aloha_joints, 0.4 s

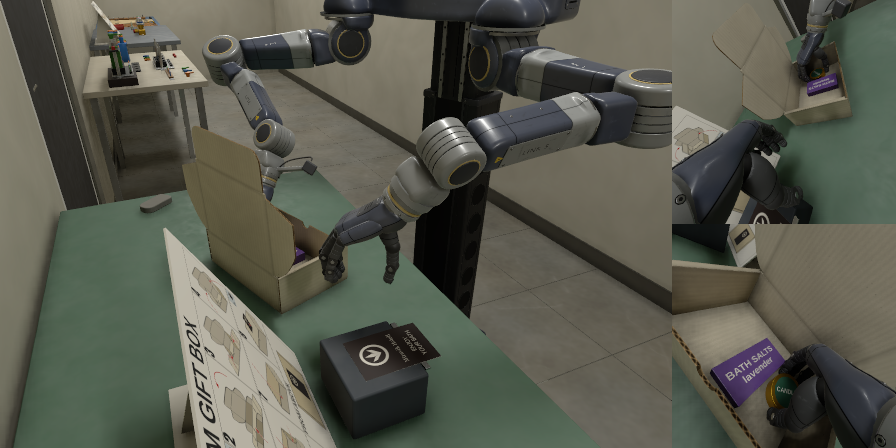R joints 34 81 -117 102 34 -49 76, 483 -70 798, 0 0 -100, 94 34 0, 49, tips 15 12 124, 21 75 126, 4 78 125, -13 72 122, -27 72 109. L joints 66 86 -95 87 114 -57 -48, 502 259 911, 0 0 -100, -50 87 0, 62, tips 15 -8 124, 21 -85 125, 4 -85 125, -12 -86 122, -28 -88 109. Torso joints 543. Base. Camera 946 689 1328, -59 -65 -48, -73 68 -2
[1.150, 1.509, -1.660, 1.514, 1.982, -0.999, -0.842, 0.65, 0.015, -0.008, 0.124, 0.021, -0.085, 0.125, 0.004, -0.085, 0.125, -0.012, -0.086, 0.122, -0.028, -0.088, 0.109, 0.599, 1.414, -2.050, 1.776, 0.594, -0.851, 1.332, 0.51, 0.015, 0.012, 0.124, 0.021, 0.075, 0.126, 0.004, 0.078, 0.125, -0.013, 0.072, 0.122, -0.027, 0.072, 0.109, 0.543, 0.000, 0.000, 0.000]

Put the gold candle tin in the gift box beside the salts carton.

[1.150, 1.508, -1.660, 1.514, 1.982, -0.999, -0.842, 0.65, 0.015, -0.008, 0.124, 0.021, -0.086, 0.125, 0.004, -0.085, 0.125, -0.012, -0.086, 0.122, -0.028, -0.089, 0.109, 0.600, 1.415, -2.050, 1.777, 0.594, -0.852, 1.332, 0.62, 0.015, 0.008, 0.124, 0.021, 0.083, 0.126, 0.004, 0.082, 0.125, -0.013, 0.080, 0.122, -0.028, 0.080, 0.109, 0.543, 0.000, 0.000, 0.000]
